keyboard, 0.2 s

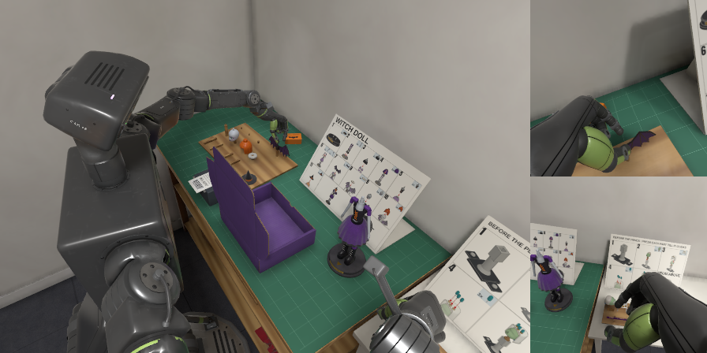R 232 610 305, -15 88 46, 94 -1 33, 17, tips 15 24 124, 16 69 126, 6 43 75, -10 40 66, -21 39 60. L 57 855 1161, 15 94 -32, -81 -7 -59, 8, tips 15 -31 124, 15 -63 125, 6 -44 74, -10 -40 66, -21 -39 59. Base. Camera 954, -1 68 74, 100 1 0

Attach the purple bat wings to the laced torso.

R> x1 L> d3 f15 s5 k1 x1
